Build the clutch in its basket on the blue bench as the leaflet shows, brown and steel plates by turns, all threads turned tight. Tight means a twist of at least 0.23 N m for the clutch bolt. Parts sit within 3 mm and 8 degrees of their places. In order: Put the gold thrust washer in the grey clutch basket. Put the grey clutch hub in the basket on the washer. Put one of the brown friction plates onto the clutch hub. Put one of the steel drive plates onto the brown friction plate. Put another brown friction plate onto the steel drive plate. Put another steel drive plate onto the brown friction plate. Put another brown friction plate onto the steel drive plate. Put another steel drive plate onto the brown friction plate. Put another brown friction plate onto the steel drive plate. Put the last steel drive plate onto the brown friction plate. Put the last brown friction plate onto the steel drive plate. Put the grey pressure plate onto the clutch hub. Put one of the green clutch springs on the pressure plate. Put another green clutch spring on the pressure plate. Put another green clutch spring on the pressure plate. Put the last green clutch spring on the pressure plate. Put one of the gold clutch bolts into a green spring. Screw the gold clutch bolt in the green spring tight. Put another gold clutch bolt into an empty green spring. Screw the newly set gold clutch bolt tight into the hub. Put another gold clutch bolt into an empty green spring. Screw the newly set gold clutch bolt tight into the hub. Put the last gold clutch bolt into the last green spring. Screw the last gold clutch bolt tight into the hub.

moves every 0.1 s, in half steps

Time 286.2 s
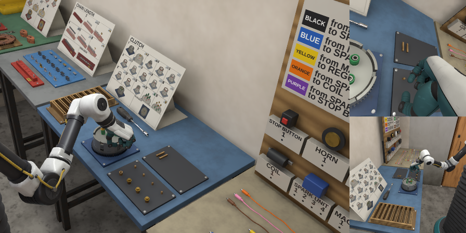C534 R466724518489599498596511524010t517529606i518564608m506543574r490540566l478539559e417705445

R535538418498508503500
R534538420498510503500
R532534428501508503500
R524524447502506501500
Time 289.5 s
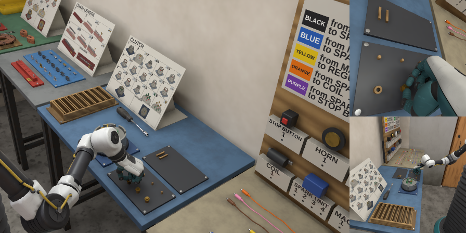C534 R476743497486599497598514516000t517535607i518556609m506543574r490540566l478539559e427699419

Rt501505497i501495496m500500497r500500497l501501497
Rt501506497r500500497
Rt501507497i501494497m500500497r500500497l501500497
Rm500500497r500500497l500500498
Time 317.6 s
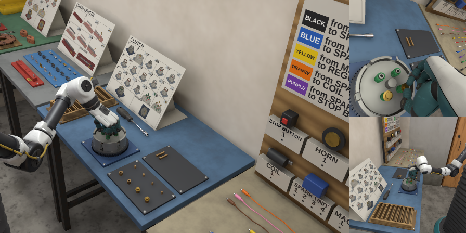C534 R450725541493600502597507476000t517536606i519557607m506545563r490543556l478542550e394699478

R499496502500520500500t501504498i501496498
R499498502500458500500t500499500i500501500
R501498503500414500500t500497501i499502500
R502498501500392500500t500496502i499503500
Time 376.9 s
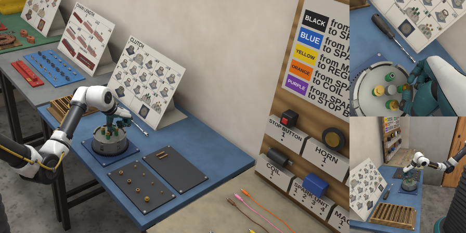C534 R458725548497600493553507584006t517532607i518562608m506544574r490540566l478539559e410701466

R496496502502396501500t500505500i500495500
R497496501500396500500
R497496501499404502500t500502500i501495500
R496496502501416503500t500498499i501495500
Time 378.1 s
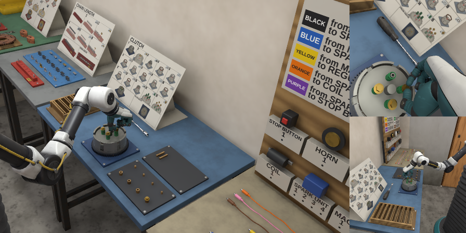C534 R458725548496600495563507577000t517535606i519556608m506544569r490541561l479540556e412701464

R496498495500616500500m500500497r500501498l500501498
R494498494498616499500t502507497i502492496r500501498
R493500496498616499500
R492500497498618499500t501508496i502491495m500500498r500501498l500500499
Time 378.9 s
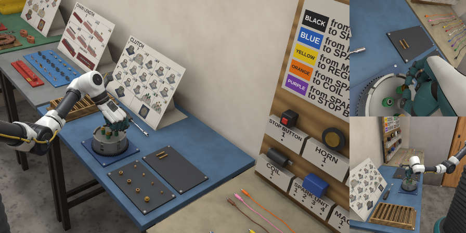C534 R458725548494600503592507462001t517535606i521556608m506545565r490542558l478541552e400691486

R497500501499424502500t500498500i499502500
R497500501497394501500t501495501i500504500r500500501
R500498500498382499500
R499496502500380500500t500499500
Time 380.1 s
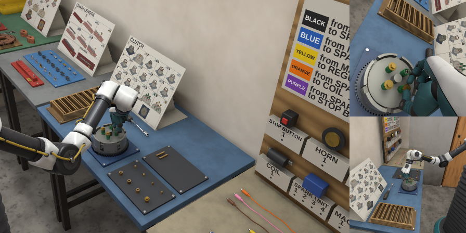C534 R458725549504600493453508588003t517534607i519559608m506544573r490540564l479539558e426692466

R496494500502396501500t500499500i500495500
R494494498500404500500t500502498i500497498
R495494497500414500500t500507497i501494496m500500497r500500498l500501498
R495494497500448500500t501512495i502491494r500500497l501500497
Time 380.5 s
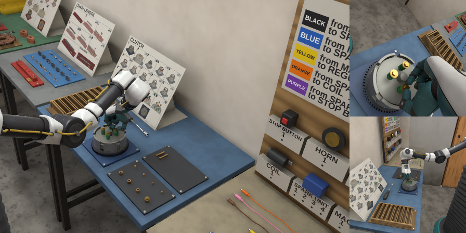C534 R458725550507600497409507541002t518534606i518559608m506544572r490541564l479539558e428677482

R498494496500492500500t501510495m500500497l501500497
R498496496500536500500t501511495i502489493m500500497r500500497l501500497
R500498496500570500500m500500497r500500497
R499498497500588500500m500500497l500500498
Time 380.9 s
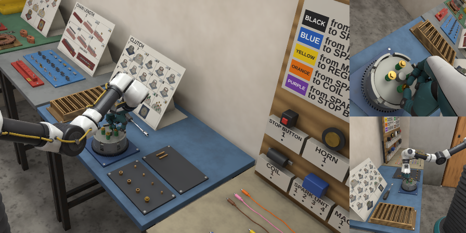C534 R458725549506600495426507567000t517535606i519557607m507544568r490541560l480539555e428682477

R498498499500600500500i502491495m500500497r500500497l500500498
R498498499500606500500m500500497l500500498
R498498496503610499500m500500497r500501497l500501498
R498498496503610499500m500500497
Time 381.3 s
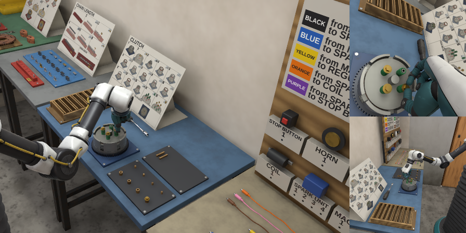C534 R458725549501600493492507599000t516536606i519557607m507544564r491541557l479540552e424694463

R497498498501612498500
R497498498501616498500m500501499r499501499l500501499
R495498497501618498500
R495500497500618500500
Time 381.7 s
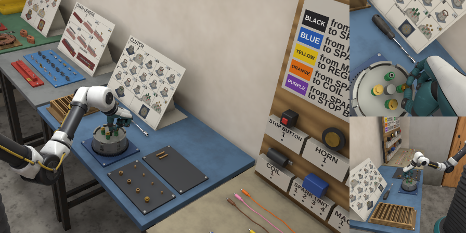C534 R458725548495600495568507573000t516536606i519556607m507545563r490542556l478541551e411701465

R495500497500618500500
R494498498501618498500
R494498498499618497500
R494500498498616499500
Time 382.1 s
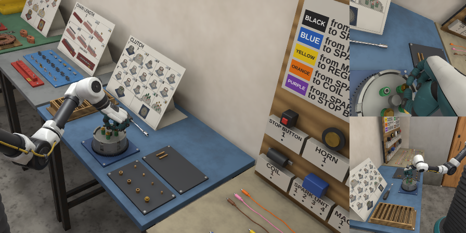C534 R458725547493600501600507496000t516536606i519556607m507545563r490542556l478541551e400698477

R494498498498598499500
R494498498498574499500t504508496i501493497r500501499l500501500
R496498500500544500500t501504499i500497499
Rt500499500i500501500r500499500l500499500
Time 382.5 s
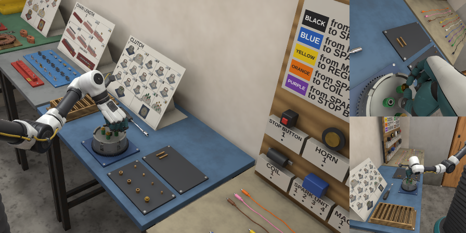C534 R457725548494600503588507453000t516536606i519556607m507545563r490543556l478542551e400689488

Rt500497500i500503500r500499500l500499500
Rt500496500
hold
Rt500499500i499502500m500499504r500499502l501499502
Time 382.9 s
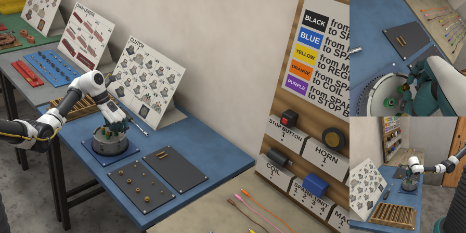C534 R457725548494600503588507453005t516532606i519559607m507545563r490541556l478541551e400689488

Rt501500501i499502501m500500506r500499506l501499505
Ri499502501m500500506r500500505l501499504
Rt501500500m500500506r500500503
Rm500499505r500500502l500500502
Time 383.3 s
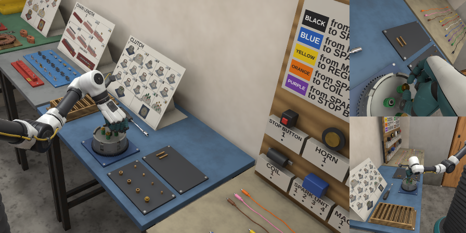C534 R457725548494600503588507453005t517533606i518561608m507544571r490541561l479539555e400689488

R498496499501498498500m500500502r500500502
R500496500498472499500t501499500m500500502r500500502l500500502
R500496500498438499500r500500502l500500502
R500496500500412500500r500500502
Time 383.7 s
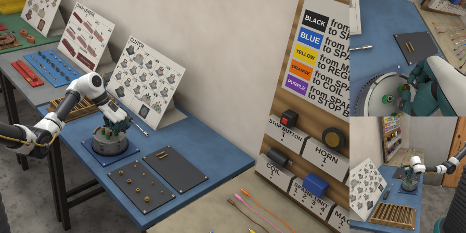C534 R458725548493600501598507480006t518532606i518562608m507544574r490541564l478539558e400692484

R500496500500394500500r500500502l501500502
R502496501500388500500
R500496500500384500500
R499496502500384500500
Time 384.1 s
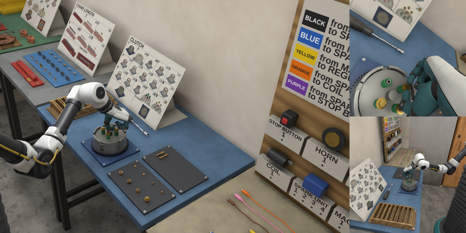C534 R458725548495600495581507558006t518532606i518562608m507544574r490541566l479539560e404701471

R498496503502386501500
R498496503502386501500
R496496502502386501500
R494496501499388502500
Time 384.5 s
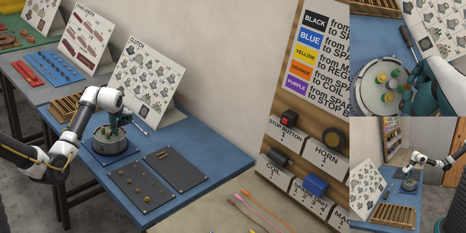C534 R458725549501600492512508599006t518532606i518562608m507544574r490541566l479539560e418699462

R496494502499390502500t500502500i500498500
R496494502501392503500t500505500i501495500
R496496500501392503500
R496494500501398503500t500499500i501495500
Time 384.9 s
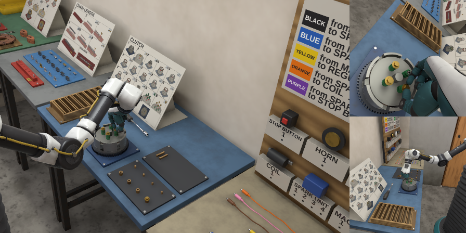C534 R458725549506600494438508578003t518534607i519559609m507544574r490541566l479539560e427689469

R496496500499410502500t500501499i500496498
R494496498499444502500t500506497i501493495m500500497r500500497l500500498
R495496497499490502500t501510495i502490493
R499496494500538500500t501510495m500500497r500500497l501500497
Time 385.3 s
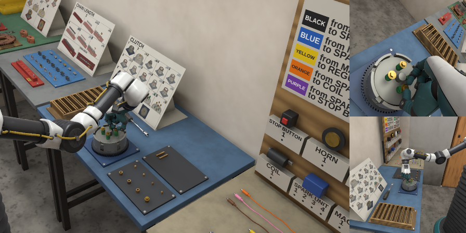C534 R458725550506600495419508559000t518535605i519556607m507544571r490541563l479539558e428680479

R502496494501576498500t501508497i501492496m500500497r500500497
R499496494501598498500t501507497m500500497l501500498
R498496496500608500500t501508496i501493496m500500497r500500497l500500498
R497498498500612500500t501509495i502491495m500500497l500500498
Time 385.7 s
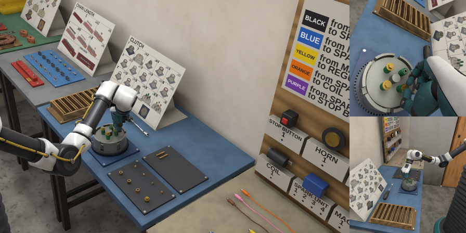C534 R459725549502600492477508597000t517536606i519556607m507544568r490540560l479539555e426692466

R497498498503612499500t501510495i502490495m500500497r500500497l500500498
R497498498503610499500t501511494i501490494m500500497l500501498
R495498497501610498500m500500497r500501498l500501498
R495498497501610498500
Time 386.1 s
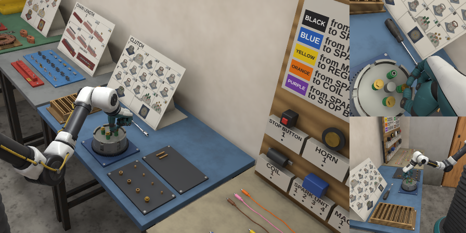C534 R459725548496600494553507584000t517536606i518556608m507544564r490541558l479540552e414700463

R495498497500612500500
R495498497500614500500i502489494m500501499r499501499l500501499
R494498498498612499500
R494498498499610497500
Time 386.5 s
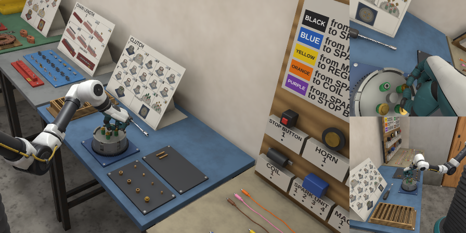C534 R458725548493600499598508520000t517536606i519556608m507545563r490542557l478541551e402700474

R494498498499612497500r500501499
R493498500498600499500
R494498501498578499500
R497498501498530499500t501506497i501494497
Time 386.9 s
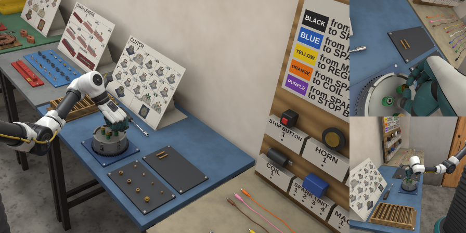C534 R458725548494600502591506459000t517536606i519556608m507545563r490542556l478541551e400691486

R497498501500470500500t500499500i500499500
R499498502500420500500t500498500i500502500
R500498500500392500500t500495501i500504500
R499498502500382500500
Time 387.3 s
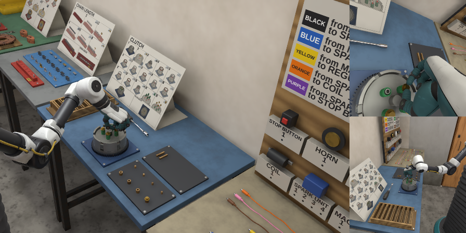C534 R458725548493600498598507517005t517532607i519559608m507545563r490542556l478541551e400697478

R499496502500380500500t500497500
R498496503500378500500t500501499i499502500
R498496503502378501500
R498496503502380501500t500501500
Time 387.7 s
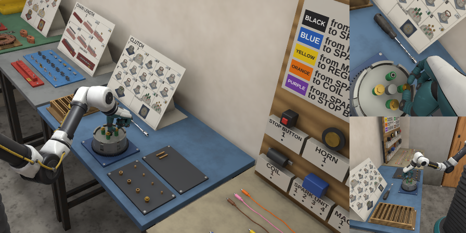C534 R458725548497600492550508586006t517532606i518561608m507545563r490542556l478541551e410701465

R496494502502382501500i500501500m500499503r500499502l500499502
R496494502502386501500m500499507r500497503l501497503
R496494502501388503500m500498507r500498506l501498505
R496494502501388503500t500505500i500495500m499500508r500499508l501499507
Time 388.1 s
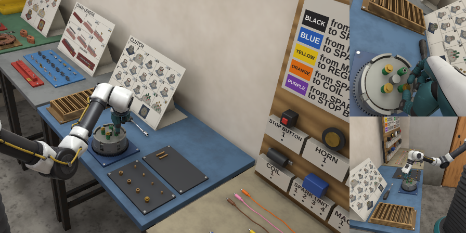C534 R458725549503600492470509595005t517532606i518562608m507543570r490540561l479539556e424694464

R494492501501390503500l500500505
R494494501501394503500
R496494500502406501500t500501498i501497497
R494496498500418500500t501505496i502493495m500500498r500501498l500501498
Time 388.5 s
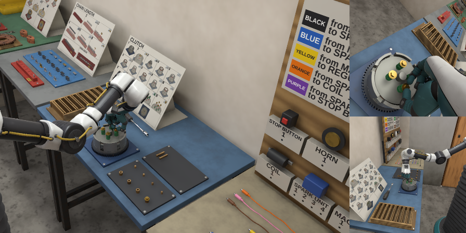C534 R458725549507600496414508551002t518535606i518560608m506543573r490540566l479539559e428680479

R494496498500452500500t501508495i502490494m500500497r500500497l501500497
R495494497500496500500t500505498i501493497r500500497l501501497
R498496496500538500500i500496499m500500497r500500497l501501497
R499496497500570500500m500500497r500500497
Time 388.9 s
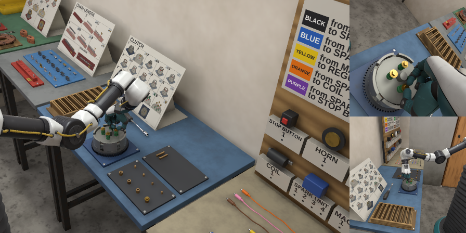C534 R458725549506600495417508555000t517535606i519557607m506544569r490540562l479540555e428678481

R499496497500588500500t501506497i501495498m500500497r500500497l500500498
R499496497501598498500t502507497i501495497m500500497r500500497l500500498
R499498497501604498500t502509496i501493496m500500497l500500498
R499498497503606499500i502492496r500501498l500501498
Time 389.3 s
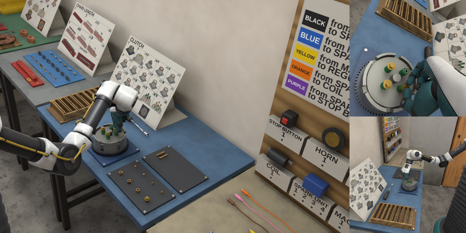C534 R459725549502600492473508596000t517536606i519557607m506544565r490540558l479540553e426692466

R497498498503610499500t502510495m500501498
R497498498501614498500i502491495r500501499
R497498498500616500500t502511494i501490495m500501498r500501499l500501499
R497498498501616498500
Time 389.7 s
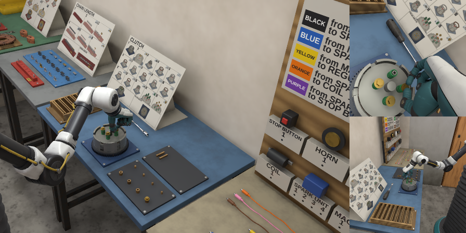C534 R459725548496600494552508585000t517536606i520557608m506545563r490542557l478542552e415700463

R495498497499618497500
R494498498499618497500r499501499
R494498498499618497500
R494498498501618498500
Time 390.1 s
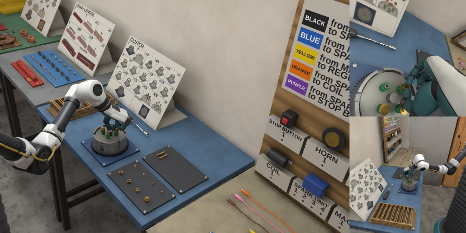C534 R458725547493600499598507517000t518536606i520557608m506545563r490542556l478542551e402700474

R494498498500616500500
R496498500498598499500
R494498501498574499500t502510495i501492495
R496498500498544499500t500504498i500496498
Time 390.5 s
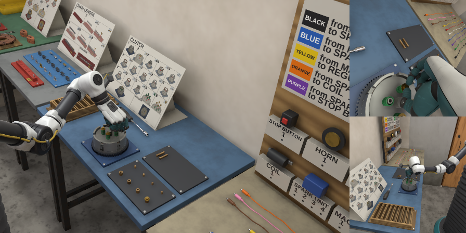C534 R457725548494600503589507455000t518536606i520557608m506545563r490542556l478542551e400690486

Rt500499500i500501500
R497498501500504500500t500497500i500503500
Rt500496500i500504500
R498496499
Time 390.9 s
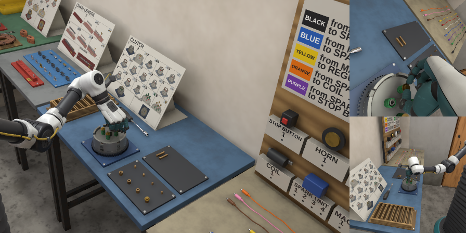C534 R457725548494600503588507452005t518533606i519560607m506545563r490542556l478542551e400689488

Rt500499500m500499502r500499502l500499501
Ri499501500m500499505r500500503l501498503
Rm500499507r500499503l500499502
Ri499501500m500499507r500499507l501499505
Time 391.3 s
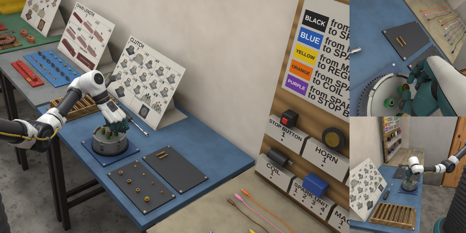C534 R457725548494600503588507452005t518533606i518561608m506543569r490541559l478540554e400689488

Rm500500506
R498496499500498500500m500500502l500500503
R498496499500470500500m500500502r500500502l500500502
R500498500500434500500m500500502
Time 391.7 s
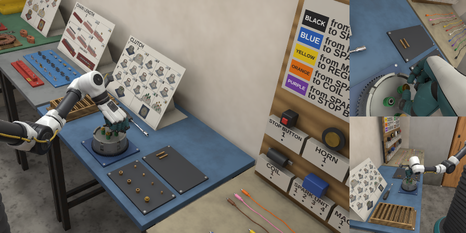C534 R458725548493600502594507466005t518533606i518562608m506543573r490541565l478540558e400690487

R500498500500406500500
R500496500500388500500m500501501r500500501l500499501
R500496500500382500500
R499496502500380500500
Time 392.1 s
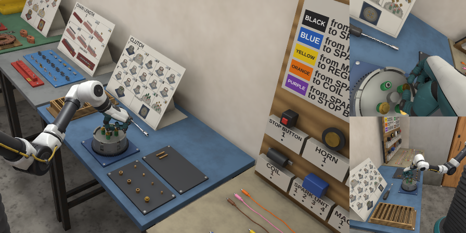C534 R458725548494600496589508544006t517532606i518562608m506544574r490541566l478539559e402700473

R500496504502378501500l501500500
R498494503502380501500
R496494502502380501500
R496494502502382501500
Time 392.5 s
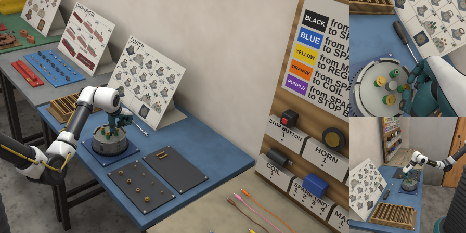C534 R458725549499600492524508597006t517532606i518562608m506544574r490541566l479539559e416700463

R496496502501386503500
R496496502501388503500
R494496501501390503500t500505500i500495500
R494494501501392503500
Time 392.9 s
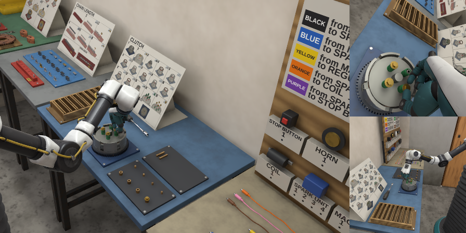C534 R458726549505600493446508584003t518534606i518560608m506544574r490541566l479539559e426690468

R494492501501398503500t500502500i501495500
R494494498499408502500t500499499i501498499
R494496498499426502500t500504497i501494496m500500498r500500498l500500499
R495496497499464502500t501508496i502491495m500500497r500500497l500500497
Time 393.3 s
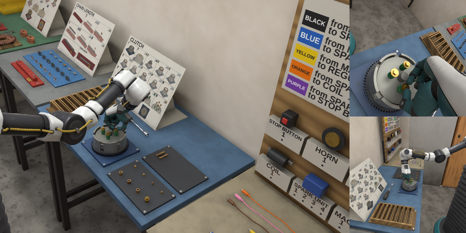C534 R458725550506600497408507539002t518534605i518559608m506544573r490541565l479539559e427675484

R498494496500508500500t501507497i501493496m500500497l501500497
R499494494500548500500t500503499i500496498m500500497r500500497
R499496494500576500500t500504498i500495497m500500497r500500497l501501498
R499496497501592498500t501505497i501494496m500500497l500500498
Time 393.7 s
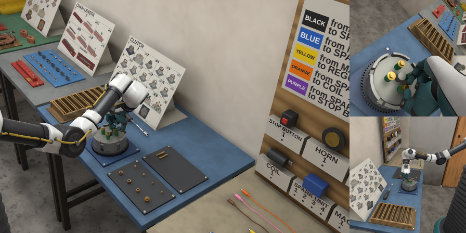C534 R458725549505600494429508570002t517535606i518559608m506544569r490540562l479540555e428682476

R499496497501602498500t502506497i502493496m500500497r500500497l500500498
R499496497500608500500t502508496i502491495m500500497l500500498
R498496496500612500500t502509495i502490494m500500497r500501497l500501498
R498498496501612498500m500500497r500501497l500501498
